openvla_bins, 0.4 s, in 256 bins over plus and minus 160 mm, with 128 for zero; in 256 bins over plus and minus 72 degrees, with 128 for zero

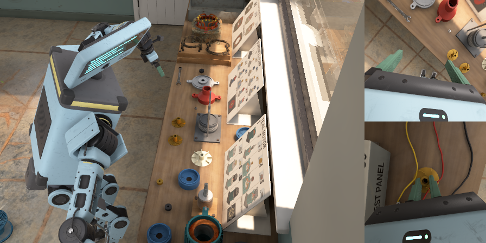R -77 718 1181, 12 95 29, -96 18 -20, 20. L -126 -271 1941, 32 59 75, 42 62 -66, 110. Base. Camera 1360, 0 -73 -68

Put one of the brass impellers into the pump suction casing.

128 114 116 128 126 126 1 128 128 128 128 128 128 255 128 128 128
